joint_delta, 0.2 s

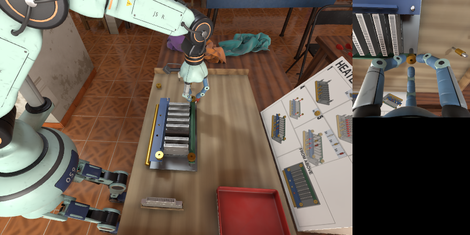R joints -26 32 77 -5 62 -33, 508 245 101, 0 0 -100, 49 87 0, 26, tips 0 -21 147, 18 10 146, -18 10 146. Torso joints 217. Base. Camera 488 -250 566, -6 63 -77, 100 5 -3

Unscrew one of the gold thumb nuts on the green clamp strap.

R500500499499502770501t500500500i500500500m500500500 B500500500
